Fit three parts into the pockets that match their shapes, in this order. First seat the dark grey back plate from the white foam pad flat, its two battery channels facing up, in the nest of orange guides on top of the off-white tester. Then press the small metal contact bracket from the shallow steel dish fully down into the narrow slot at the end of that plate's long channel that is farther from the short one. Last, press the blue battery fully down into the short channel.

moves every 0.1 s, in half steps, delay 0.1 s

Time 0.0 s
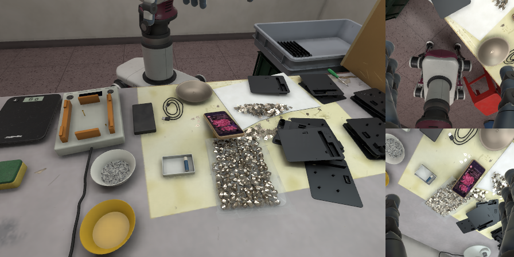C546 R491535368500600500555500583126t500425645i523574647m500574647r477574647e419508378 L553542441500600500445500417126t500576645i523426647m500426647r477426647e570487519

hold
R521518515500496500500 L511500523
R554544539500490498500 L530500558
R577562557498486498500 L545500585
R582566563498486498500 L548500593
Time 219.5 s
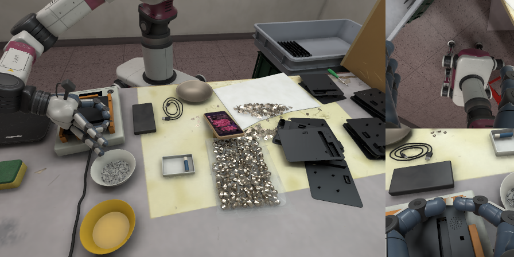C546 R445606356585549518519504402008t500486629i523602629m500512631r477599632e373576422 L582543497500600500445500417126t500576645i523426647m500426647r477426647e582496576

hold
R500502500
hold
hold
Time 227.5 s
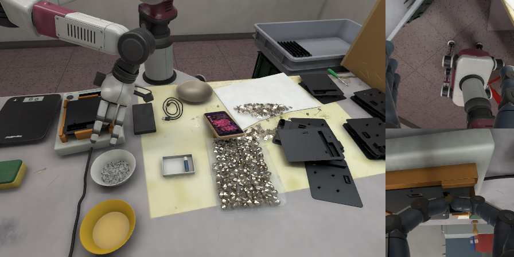C546 R440605358449585486528501404003t500488629i523593637m500509631r477592638e394539384 L582543497500600500445500417126t500576645i523426647m500426647r477426647e582496576

hold
hold
hold
hold
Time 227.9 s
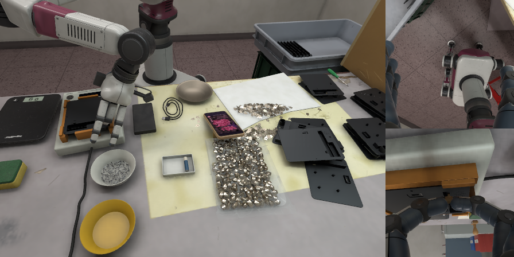C546 R440605358449585486528501404003t500488629i523593637m500509631r477592638e394539384 L582543497500600500445500417126t500576645i523426647m500426647r477426647e582496576

hold
hold
hold
hold
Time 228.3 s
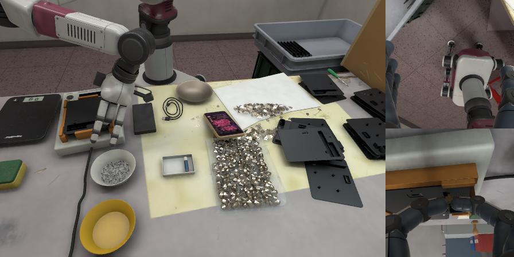C546 R440605358449585486528501404003t500488629i523593637m500509631r477592638e394539384 L582543497500600500445500417126t500576645i523426647m500426647r477426647e582496576

hold
hold
hold
hold
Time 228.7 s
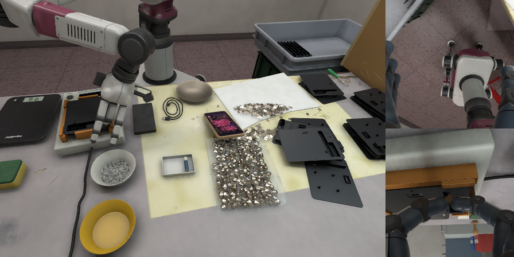C546 R440605358449585486528501404003t500488629i523593637m500509631r477592638e394539384 L582543497500600500445500417126t500576645i523426647m500426647r477426647e582496576

hold
hold
hold
hold
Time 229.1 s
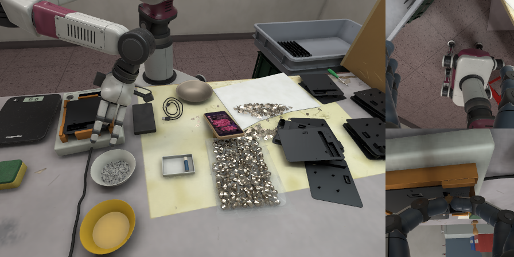C546 R440605358449585486528501404003t500488629i523593637m500509631r477592638e394539384 L582543497500600500445500417126t500576645i523426647m500426647r477426647e582496576

hold
hold
hold
hold
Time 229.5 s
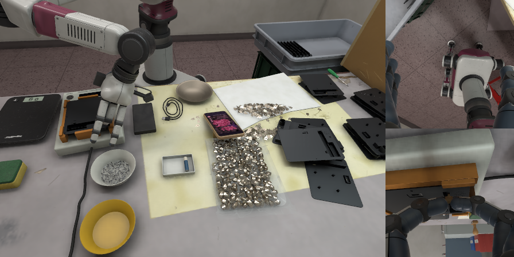C546 R440605358449585486528501404003t500488629i523593637m500509631r477592638e394539384 L582543497500600500445500417126t500576645i523426647m500426647r477426647e582496576

hold
hold
hold
hold
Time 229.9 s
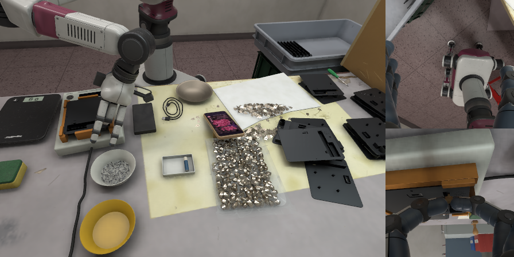C546 R440605358449585486528501404003t500488629i523593637m500509631r477592638e394539384 L582543497500600500445500417126t500576645i523426647m500426647r477426647e582496576

hold
hold
hold
hold
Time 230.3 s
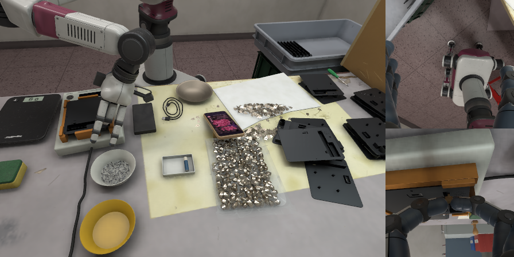C546 R440605358449585486528501404003t500488629i523593637m500509631r477592638e394539384 L582543497500600500445500417126t500576645i523426647m500426647r477426647e582496576

hold
hold
hold
hold
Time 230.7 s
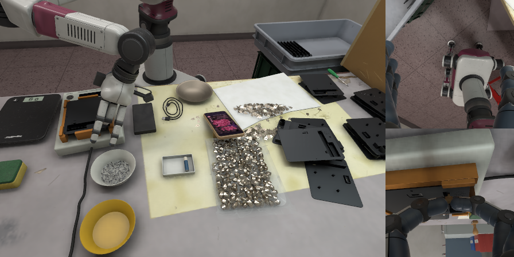C546 R440605358449585486528501404003t500488629i523593637m500509631r477592638e394539384 L582543497500600500445500417126t500576645i523426647m500426647r477426647e582496576

hold
hold
hold
hold
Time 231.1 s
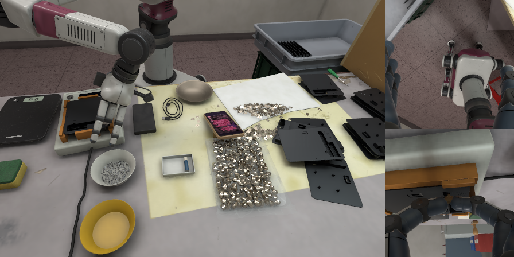C546 R440605358449585486528501404003t500488629i523593637m500509631r477592638e394539384 L582543497500600500445500417126t500576645i523426647m500426647r477426647e582496576

hold
hold
hold
hold
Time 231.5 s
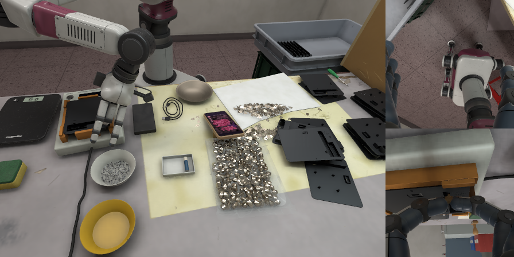C546 R440605358449585486528501404003t500488629i523593637m500509631r477592638e394539384 L582543497500600500445500417126t500576645i523426647m500426647r477426647e582496576

hold
hold
hold
hold
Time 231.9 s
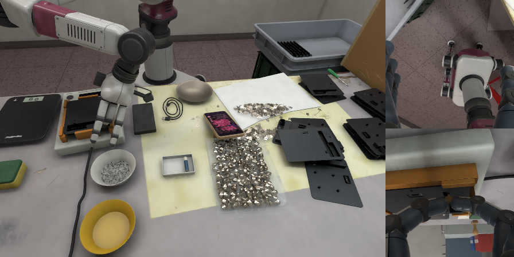C546 R440605358449585486528501404003t500488629i523593637m500509631r477592638e394539384 L582543497500600500445500417126t500576645i523426647m500426647r477426647e582496576

R500502502
R498506502
R498508500
R500506500
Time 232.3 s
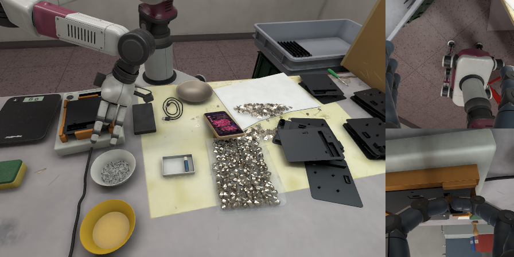C546 R440606358449585486528501404003t500488629i523593637m500509631r477592638e394539384 L582543497500600500445500417126t500576645i523426647m500426647r477426647e582496576

hold
R502502500
R502500500
R504500500
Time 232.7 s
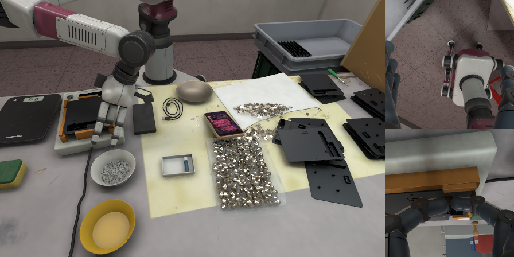C546 R441607358449585486528501404003t500488629i523593637m500509631r477592638e395539383 L582543497500600500445500417126t500576645i523426647m500426647r477426647e582496576

hold
hold
hold
hold
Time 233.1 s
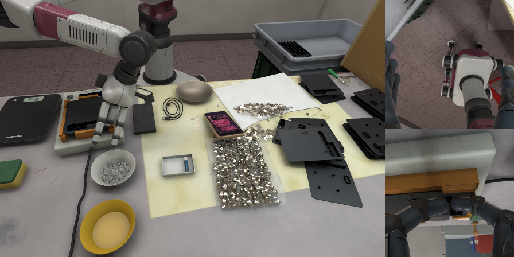C546 R441607358449585486528501404003t500488629i523593637m500509631r477592638e395539383 L582543497500600500445500417126t500576645i523426647m500426647r477426647e582496576

hold
hold
hold
hold
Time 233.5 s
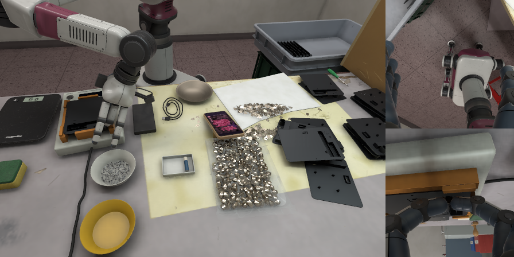C546 R441607358449585486528501404003t500488629i523593637m500509631r477592638e395539383 L582543497500600500445500417126t500576645i523426647m500426647r477426647e582496576

hold
hold
hold
hold
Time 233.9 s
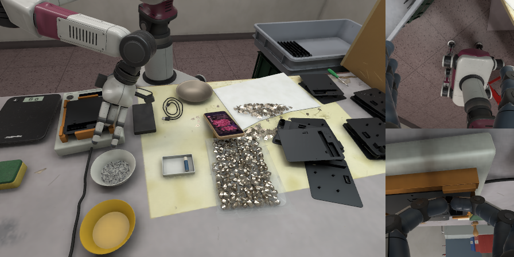C546 R441607358449585486528501404003t500488629i523593637m500509631r477592638e395539383 L582543497500600500445500417126t500576645i523426647m500426647r477426647e582496576

hold
hold
hold
hold
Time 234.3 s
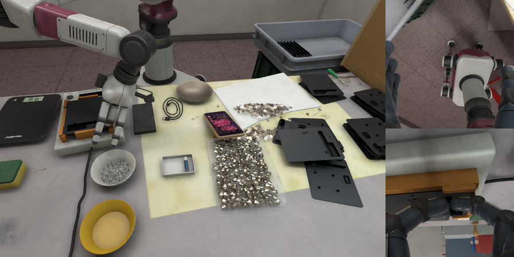C546 R441607358449585486528501404003t500488629i523593637m500509631r477592638e395539383 L582543497500600500445500417126t500576645i523426647m500426647r477426647e582496576

hold
hold
hold
hold
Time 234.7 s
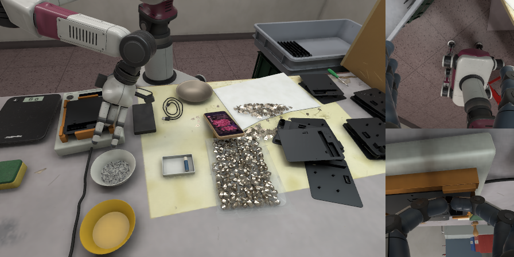C546 R441607358449585486528501404003t500488629i523593637m500509631r477592638e395539383 L582543497500600500445500417126t500576645i523426647m500426647r477426647e582496576

hold
hold
hold
hold
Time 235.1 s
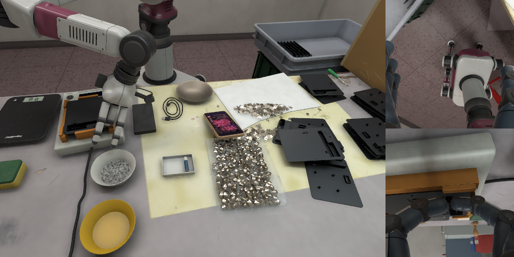C546 R441607358449585486528501404003t500488629i523593637m500509631r477592638e395539383 L582543497500600500445500417126t500576645i523426647m500426647r477426647e582496576

hold
hold
hold
hold
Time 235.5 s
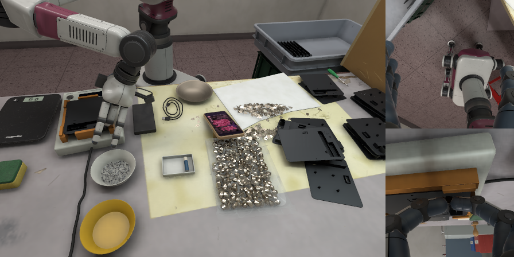C546 R441607358449585486528501404003t500488629i523593637m500509631r477592638e395539383 L582543497500600500445500417126t500576645i523426647m500426647r477426647e582496576

hold
hold
hold
hold
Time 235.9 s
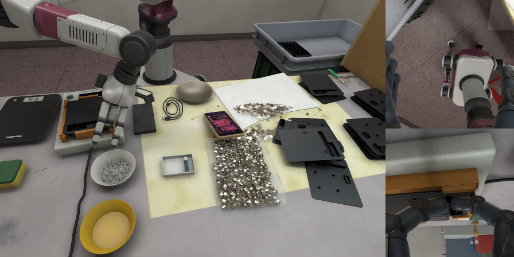C546 R441607358449585486528501404003t500488629i523593637m500509631r477592638e395539383 L582543497500600500445500417126t500576645i523426647m500426647r477426647e582496576

hold
hold
hold
hold
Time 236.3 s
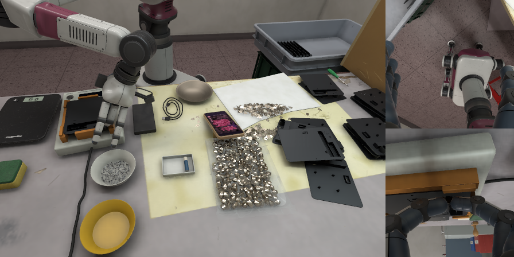C546 R441607358449585486528501404003t500488629i523593637m500509631r477592638e395539383 L582543497500600500445500417126t500576645i523426647m500426647r477426647e582496576

hold
hold
hold
hold
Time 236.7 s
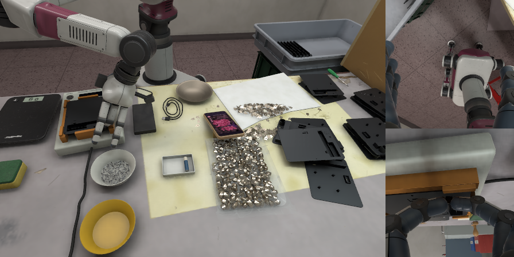C546 R441607358449585486528501404003t500488629i523593637m500509631r477592638e395539383 L582543497500600500445500417126t500576645i523426647m500426647r477426647e582496576

hold
hold
hold
hold
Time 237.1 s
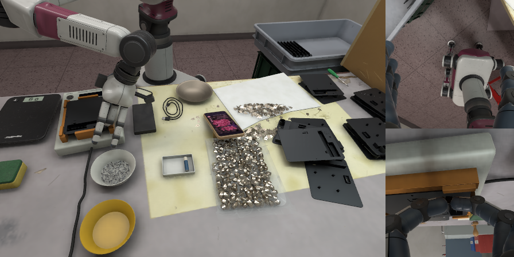C546 R441607358449585486528501404003t500488629i523593637m500509631r477592638e395539383 L582543497500600500445500417126t500576645i523426647m500426647r477426647e582496576

hold
hold
hold
hold
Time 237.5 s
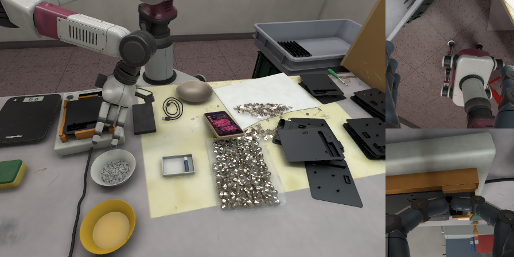C546 R441607358449585486528501404003t500488629i523593637m500509631r477592638e395539383 L582543497500600500445500417126t500576645i523426647m500426647r477426647e582496576

hold
hold
hold
hold
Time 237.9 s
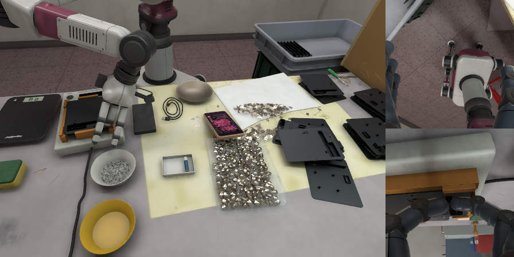C546 R441607358449585486528501404003t500488629i523593637m500509631r477592638e395539383 L582543497500600500445500417126t500576645i523426647m500426647r477426647e582496576

hold
hold
hold
hold
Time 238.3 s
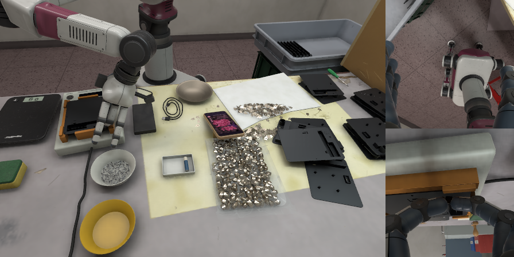C546 R441607358449585486528501404003t500488629i523593637m500509631r477592638e395539383 L582543497500600500445500417126t500576645i523426647m500426647r477426647e582496576

hold
hold
R498500502
hold
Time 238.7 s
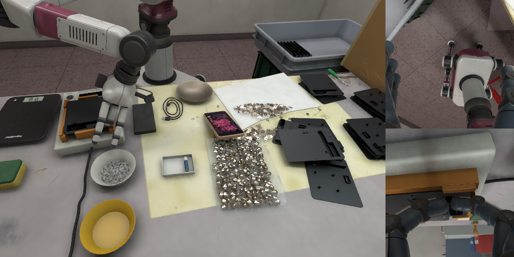C546 R441607358449585486528501404003t500488629i523593637m500509631r477592638e395539383 L582543497500600500445500417126t500576645i523426647m500426647r477426647e582496576

hold
hold
R500502500
hold
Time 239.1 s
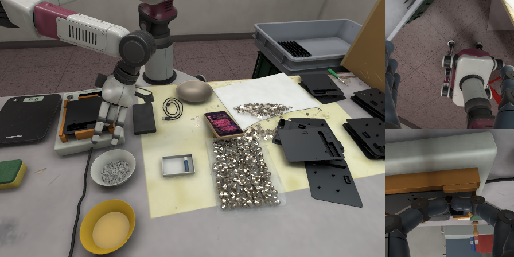C546 R441607358449585486528501404003t500488629i523593637m500509631r477592638e395539383 L582543497500600500445500417126t500576645i523426647m500426647r477426647e582496576

hold
hold
hold
hold
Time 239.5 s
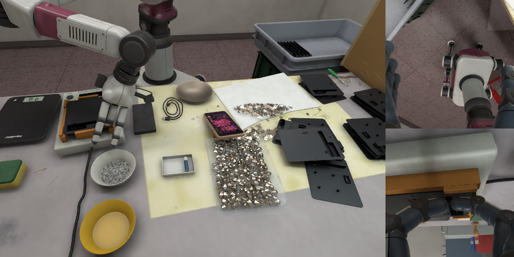C546 R441607358449585486528501404003t500488629i523593637m500509631r477592638e395539383 L582543497500600500445500417126t500576645i523426647m500426647r477426647e582496576

hold
hold
hold
hold
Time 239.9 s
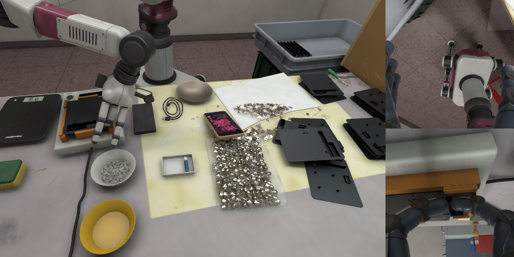C546 R441607358449585486528501404003t500488629i523593637m500509631r477592638e395539383 L582543497500600500445500417126t500576645i523426647m500426647r477426647e582496576

hold
hold
hold
hold
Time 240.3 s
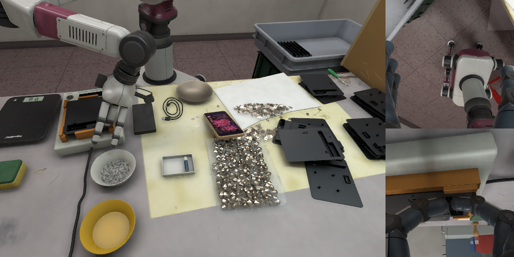C546 R441607358449585486528501404003t500488629i523593637m500509631r477592638e395539383 L582543497500600500445500417126t500576645i523426647m500426647r477426647e582496576

hold
hold
hold
hold
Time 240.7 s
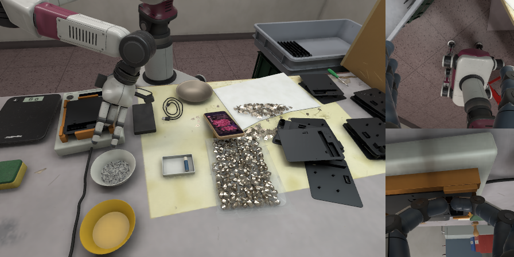C546 R441607358449585486528501404003t500488629i523593637m500509631r477592638e395539383 L582543497500600500445500417126t500576645i523426647m500426647r477426647e582496576

hold
hold
hold
hold
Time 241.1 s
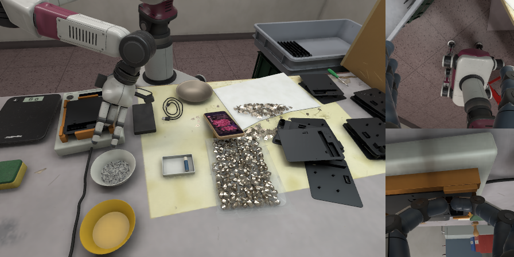C546 R441607358449585486528501404003t500488629i523593637m500509631r477592638e395539383 L582543497500600500445500417126t500576645i523426647m500426647r477426647e582496576

hold
hold
hold
hold
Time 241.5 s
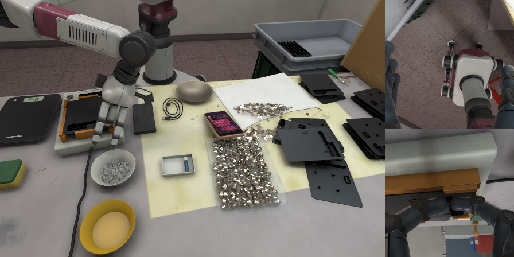C546 R441607358449585486528501404003t500488629i523593637m500509631r477592638e395539383 L582543497500600500445500417126t500576645i523426647m500426647r477426647e582496576

hold
hold
hold
hold
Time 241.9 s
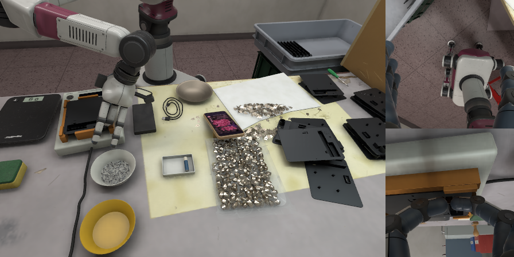C546 R441607358449585486528501404003t500488629i523593637m500509631r477592638e395539383 L582543497500600500445500417126t500576645i523426647m500426647r477426647e582496576

hold
hold
hold
hold
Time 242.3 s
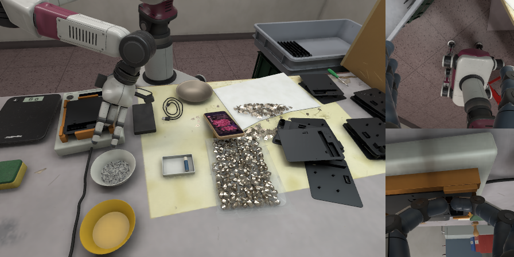C546 R441607358449585486528501404003t500488629i523593637m500509631r477592638e395539383 L582543497500600500445500417126t500576645i523426647m500426647r477426647e582496576

hold
hold
hold
hold
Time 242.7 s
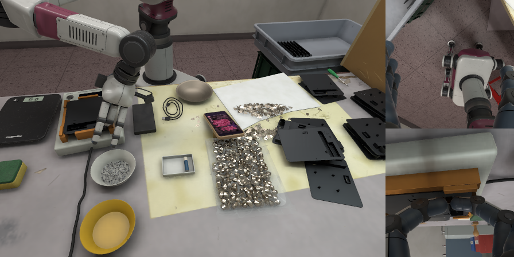C546 R441607358449585486528501404003t500488629i523593637m500509631r477592638e395539383 L582543497500600500445500417126t500576645i523426647m500426647r477426647e582496576

hold
hold
hold
hold
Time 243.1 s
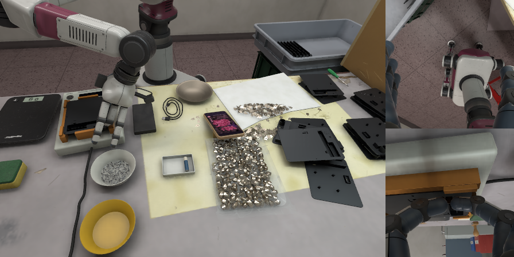C546 R441607358449585486528501404003t500488629i523593637m500509631r477592638e395539383 L582543497500600500445500417126t500576645i523426647m500426647r477426647e582496576

hold
hold
hold
hold
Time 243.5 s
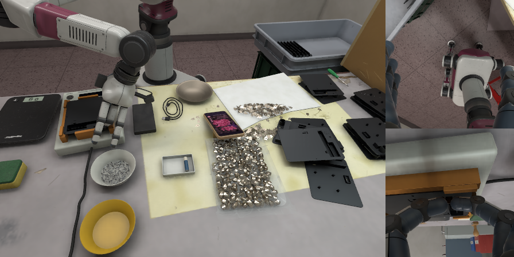C546 R441607358449585486528501404003t500488629i523593637m500509631r477592638e395539383 L582543497500600500445500417126t500576645i523426647m500426647r477426647e582496576

hold
hold
hold
hold
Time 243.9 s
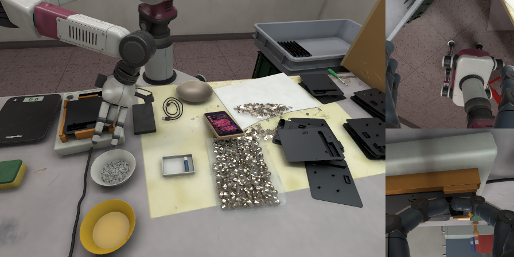C546 R441607358449585486528501404003t500488629i523593637m500509631r477592638e395539383 L582543497500600500445500417126t500576645i523426647m500426647r477426647e582496576

hold
hold
hold
hold
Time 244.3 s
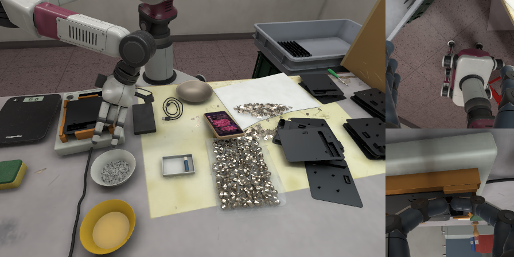C546 R441607358449585486528501404003t500488629i523593637m500509631r477592638e395539383 L582543497500600500445500417126t500576645i523426647m500426647r477426647e582496576

hold
hold
hold
R502502500
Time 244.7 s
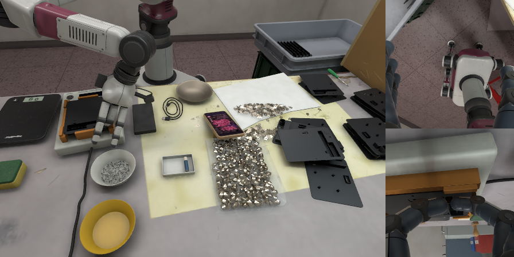C546 R441607358449585486528501404003t500488629i523593637m500509631r477592638e395539383 L582543497500600500445500417126t500576645i523426647m500426647r477426647e582496576

hold
hold
hold
hold
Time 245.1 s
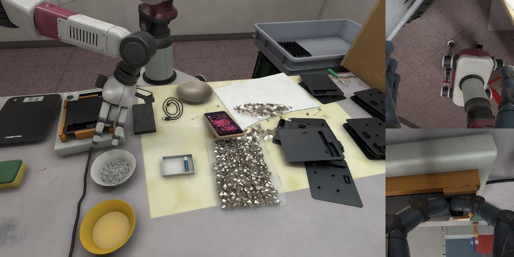C546 R441607358449585486528501404003t500488629i523593637m500509631r477592638e395539383 L582543497500600500445500417126t500576645i523426647m500426647r477426647e582496576

hold
hold
hold
hold
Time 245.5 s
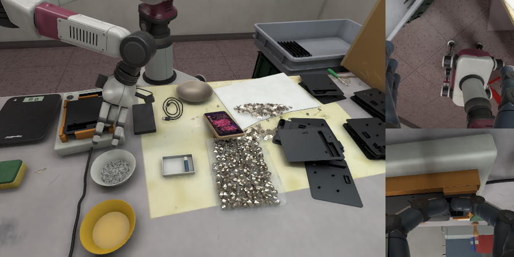C546 R441607358449585486528501404003t500488629i523593637m500509631r477592638e395539383 L582543497500600500445500417126t500576645i523426647m500426647r477426647e582496576

hold
hold
hold
hold
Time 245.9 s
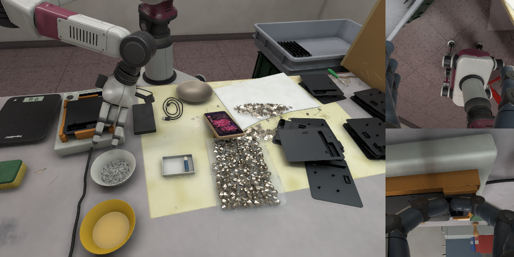C546 R441607358449585486528501404003t500488629i523593637m500509631r477592638e395539383 L582543497500600500445500417126t500576645i523426647m500426647r477426647e582496576

hold
hold
hold
hold
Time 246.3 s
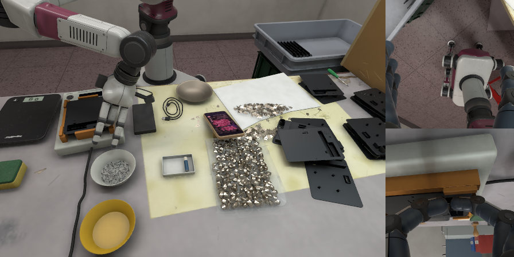C546 R441607358449585486528501404003t500488629i523593637m500509631r477592638e395539383 L582543497500600500445500417126t500576645i523426647m500426647r477426647e582496576

hold
hold
hold
hold
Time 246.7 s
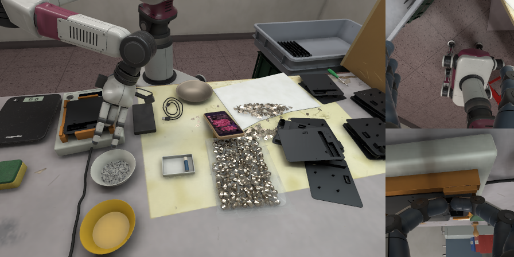C546 R441607358449585486528501404003t500488629i523593637m500509631r477592638e395539383 L582543497500600500445500417126t500576645i523426647m500426647r477426647e582496576

hold
hold
hold
hold
